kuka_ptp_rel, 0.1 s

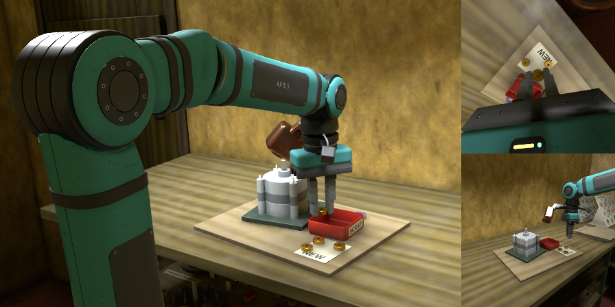R joints 3 -8 113 0 75 -49, 565 -24 108, 0 1 -100, -72 69 1, 22. Camera -375 -445 509, 80 54 -26, 54 -84 -7

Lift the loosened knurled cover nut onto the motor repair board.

PTP_REL {A1 0.34, A2 0.18, A3 1.24, A4 -0.07, A5 -1.17, A6 9.98}
GRIP(0.4)
